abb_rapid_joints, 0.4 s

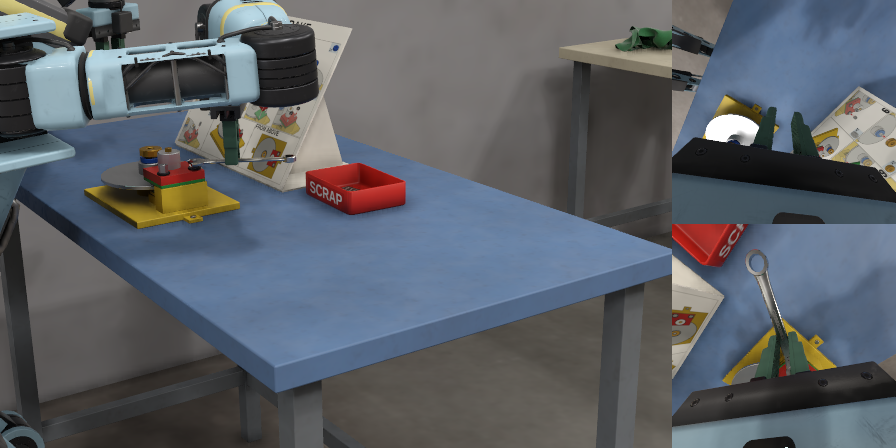R joints 122 30 -88 111 -87 91 -65, 449 -88 92, 1 1 -100, -55 -83 -2, 14. L joints 135 59 -85 127 108 -100 3, 389 253 181, 1 1 -100, 91 40 1, 22. Torso joints 386. Base. Camera -327 -1636 533, 50 81 -31, 84 -54 -2
T_ROB_R: MoveAbsJ [121.9,29.7,-88.3,111.4,-86.7,91.2,-64.5], vmax, fine, tool0;
T_ROB_R: g_MoveTo 13.8;
T_ROB_L: MoveAbsJ [135.3,59.1,-85.2,126.9,108.0,-100.4,3.4], vmax, fine, tool0;
T_ROB_L: g_MoveTo 22.4;
Set_torso [386.4];
Set_base [0.0,0.0,0.0];

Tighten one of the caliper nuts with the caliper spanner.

T_ROB_R: MoveAbsJ [122.8,32.6,-89.3,115.1,-85.4,91.2,-47.9], vmax, fine, tool0;
T_ROB_R: g_MoveTo 0.0;
T_ROB_L: MoveAbsJ [135.4,59.0,-85.2,127.1,108.1,-100.3,3.8], vmax, fine, tool0;
Set_torso [387.4];
